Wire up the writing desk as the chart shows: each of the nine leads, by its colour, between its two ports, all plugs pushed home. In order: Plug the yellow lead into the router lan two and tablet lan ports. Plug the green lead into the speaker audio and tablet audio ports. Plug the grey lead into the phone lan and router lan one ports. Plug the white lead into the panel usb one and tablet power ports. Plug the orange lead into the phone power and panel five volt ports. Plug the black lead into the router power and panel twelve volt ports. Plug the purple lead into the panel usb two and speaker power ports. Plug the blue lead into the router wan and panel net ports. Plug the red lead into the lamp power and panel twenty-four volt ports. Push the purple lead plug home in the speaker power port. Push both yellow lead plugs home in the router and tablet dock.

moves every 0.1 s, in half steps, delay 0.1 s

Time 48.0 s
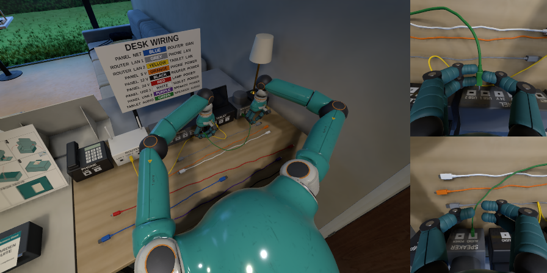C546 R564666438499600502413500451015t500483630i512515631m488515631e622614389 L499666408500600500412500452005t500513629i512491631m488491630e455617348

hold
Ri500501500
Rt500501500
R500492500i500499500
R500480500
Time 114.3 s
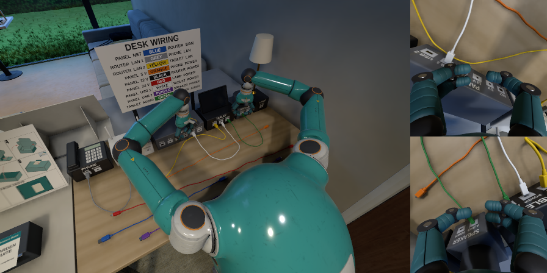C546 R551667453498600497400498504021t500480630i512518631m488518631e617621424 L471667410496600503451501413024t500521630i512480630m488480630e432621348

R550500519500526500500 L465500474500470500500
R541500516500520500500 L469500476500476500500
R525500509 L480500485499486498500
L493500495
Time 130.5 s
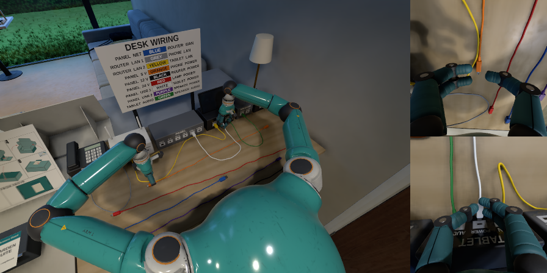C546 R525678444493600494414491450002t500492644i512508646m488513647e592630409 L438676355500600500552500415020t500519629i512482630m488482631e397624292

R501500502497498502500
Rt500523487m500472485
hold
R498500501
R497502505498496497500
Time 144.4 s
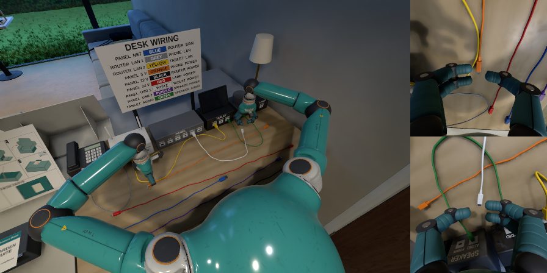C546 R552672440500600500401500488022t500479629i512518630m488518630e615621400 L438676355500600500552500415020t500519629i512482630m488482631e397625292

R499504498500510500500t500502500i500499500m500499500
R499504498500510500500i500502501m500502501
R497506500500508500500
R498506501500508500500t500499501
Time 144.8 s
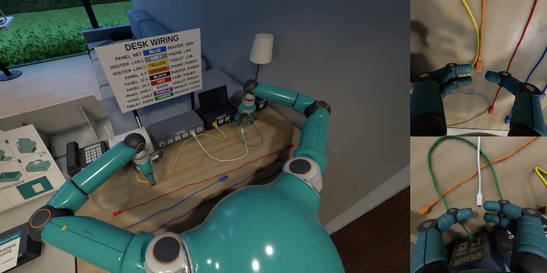C546 R552673439500600500400500495018t500481628i512516630m488516630e615622400 L438676355500600500552500415020t500519629i512482630m488482631e397625292

R498506501500510500500
R499506498
R499506498500504500500
R497506500
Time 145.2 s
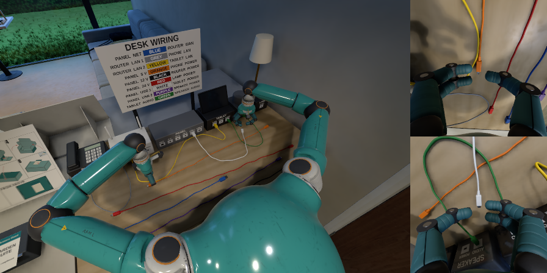C546 R551675439500600500400500501021t500481629i512518631m488518631e614622400 L438677355500600500552500415020t500519629i512482630m488482631e397625292

hold
R500502500
hold
hold
hold
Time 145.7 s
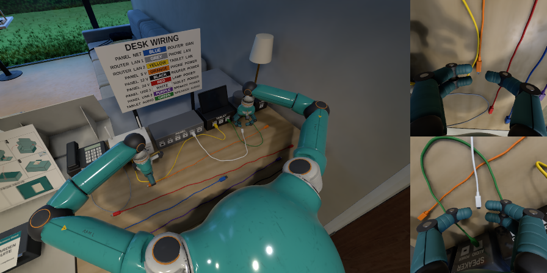C546 R551676439500600500400500502021t500481629i512518631m488518631e614623400 L438676355500600500552500415020t500519629i512482630m488482631e397625292

R499518498
R500536497e500506500
R500544497e500504500
R500542497
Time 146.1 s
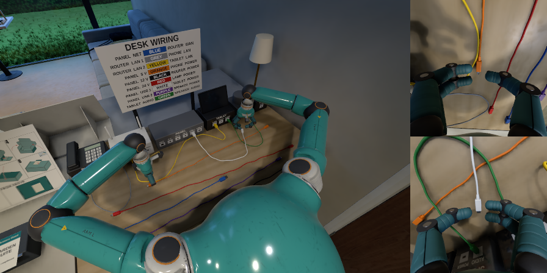C546 R551681439500600500400500502021t500481629i512518631m488518631e614623400 L438677355500600500552500415020t500519629i512482630m488482631e397625292

R499536498
R500526500
R500514500
hold
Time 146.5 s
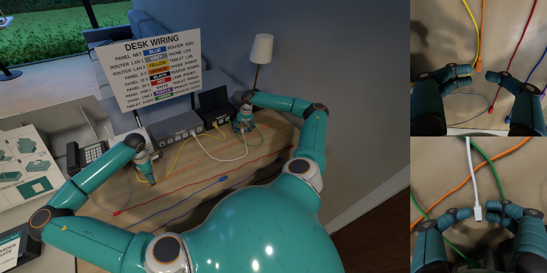C546 R551687439500600500400500502021t500481629i512519631m488518631e615625401 L438676355500600500552500415020t500519629i512482630m488482631e397625292

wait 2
Rt500506500i500495500m500495500
hold
Ri500495500m500495500
Rt500503500i500495500m500495500
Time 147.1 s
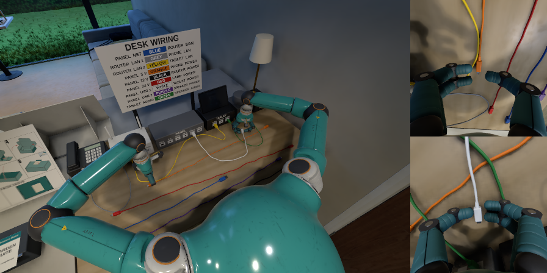C546 R551688439500600500400500502014t500484629i512516631m488515631e615625401 L438676355500600500552500415020t500519629i512482630m488482631e397625292

Rt500498500i500495500m500499500
Ri500495500
Ri500495500
Ri500495500
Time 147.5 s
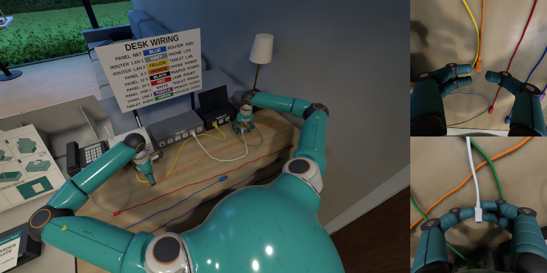C546 R551688439500600500400500502010t500484630i512511631m488513631e615625401 L438677355500600500552500415020t500519629i512482630m488482631e397625292

Rt500501500i500499500m500499500
Rt500506498i500497498m500495498
Rt500509496i500495496m500493497
hold
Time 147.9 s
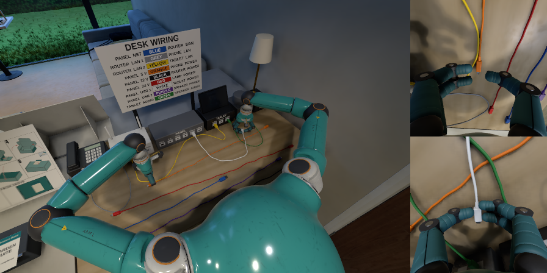C546 R551688439500600500400500502009t500484629i512508631m488512631e615625401 L438676355500600500552500415020t500519629i512482630m488482631e397625292

Rt500509495i500493496m500493496
Rt500510495i500492496m500492496
Rt500511494i500491495m500491495
hold
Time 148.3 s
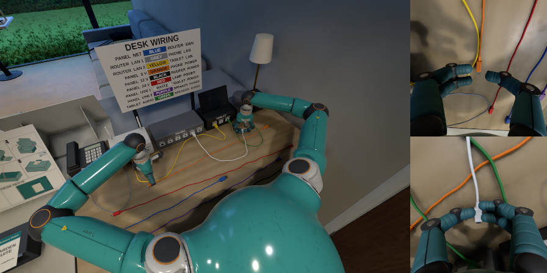C546 R551688439500600500400500502006t500486629i512508631m488511630e615625401 L438676355500600500552500415020t500519629i512482630m488482631e397625292

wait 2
R500492500
R500476500
R500464500
R500460500
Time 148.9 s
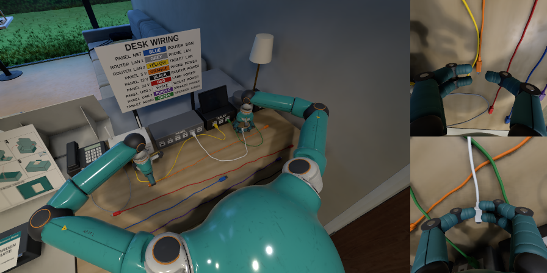C546 R551685439500600500400500502006t500487629i512508631m488511630e615625400 L438677355500600500552500415020t500519629i512482630m488482631e397625292

R501468502
hold
hold
hold
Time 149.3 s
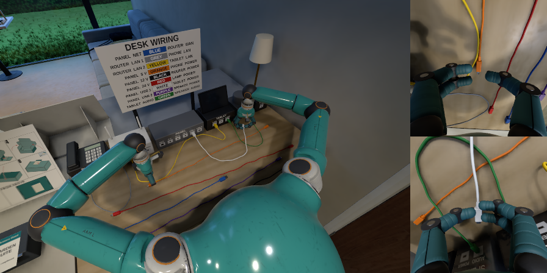C546 R551679439500600500400500502006t500487629i512508631m488511630e615623400 L438676355500600500552500415020t500519629i512482630m488482631e397625292

R489484499500492500500
R479466496500484500500
R467452493501474502500
R454448490500466503500
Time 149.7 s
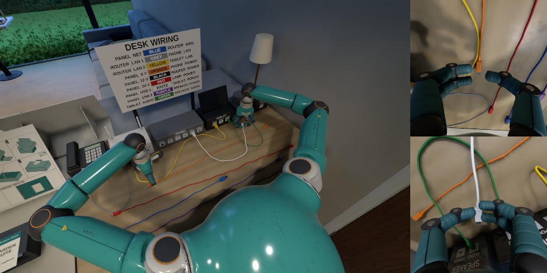C546 R549676438500600500400500496006t500487629i512508631m488511630e613622401 L438676355500600500552500415020t500519629i512482630m488482631e397625292

R440458488500464503500
R430480489500464503500
R431510496500462503500
R441534508500464503500
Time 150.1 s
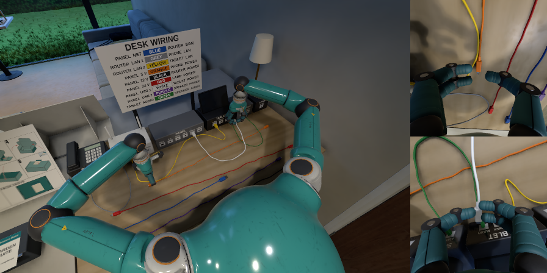C546 R536667436498600500404498470006t500487629i512508631m488511630e604622405 L438676355500600500552500415020t500519629i512482630m488482631e397625292

R459550519500472503500e466520512
R475556527500480503500
R485542527t500511493i500490494m500490495
R489524521t500511494m500491496
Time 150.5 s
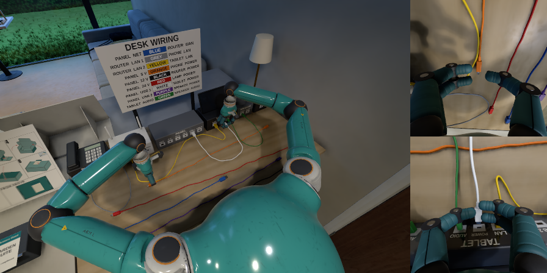C546 R527677440496600498413496450006t500487629i512508631m488511630e595627408 L438677355500600500552500415020t500519629i512482630m488482631e397625292

R493510513
hold
R500502500502500499500t500511493m500490495
Rt500513492i500489493m500489494
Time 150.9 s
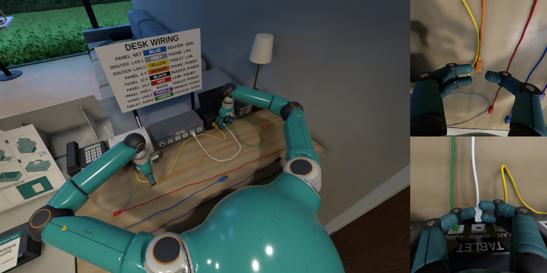C546 R525680443496600498414495450006t500487629i512508631m488511631e593629409 L438676355500600500552500415020t500519629i512482630m488482631e397625292

Rt500514491i500488492m500488493
R498500501t500515490i500487492m500487493
R497500505499500498500
R493500511496500498500
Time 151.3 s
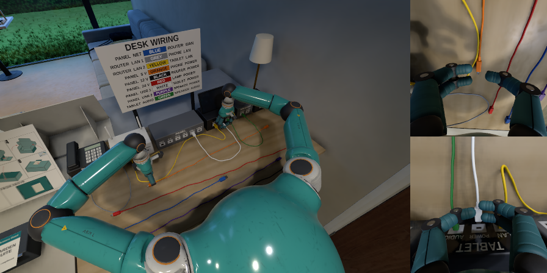C546 R525680443496600499414496449006t500487629i512508631m488511631e593629409 L438676355500600500552500415020t500519629i512482630m488482631e397625292

R491500512t500512493i500490494m500490495
R491500512499500498500t500511493i500491494m500491495
R493502513t500512492i500490493m500490494
R494502512t500514491i500488492m500489493
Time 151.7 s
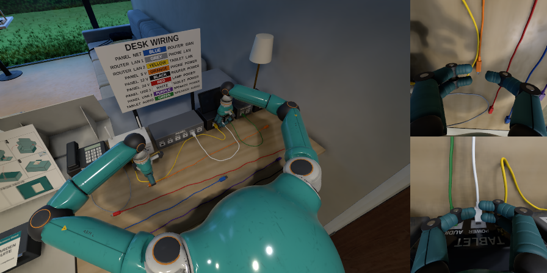C546 R524679445497600497414496450005t500487629i512508631m488511631e589629409 L438676355500600500552500415020t500519629i512482630m488482631e397625292

R495502509t500515490i500487492m500487493
hold
hold
R496502511
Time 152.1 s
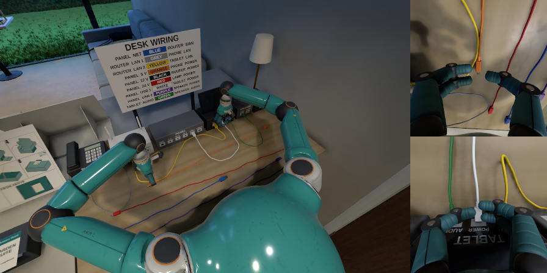C546 R523679446497600496414496450005t500487629i512508631m488511631e588629409 L438676355500600500552500415020t500519629i512482630m488482631e397625292

R493504513
R491504517
R491504517
hold
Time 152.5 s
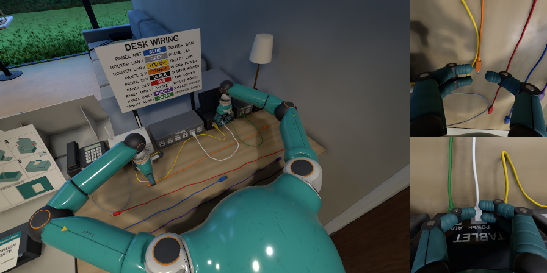C546 R523679447497600496414496449005t500487629i512508631m488511631e587629410 L438676355500600500552500415020t500519629i512482630m488482631e397625292

hold
R497504505
R502504499
R500504500
